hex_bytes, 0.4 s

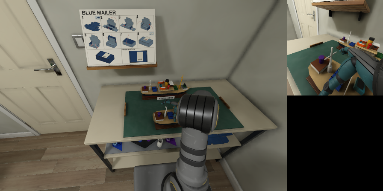R 146 544 416, -57 80 -21, -40 -4 92, 81, tips 13 -31 89, 18 110 89, 3 111 90. Base. Head -5 44. Camera 645, 0 69 72, 100 0 0

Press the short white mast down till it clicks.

94B83F71588A4B94BA000800800800800800800800800800800800800800800
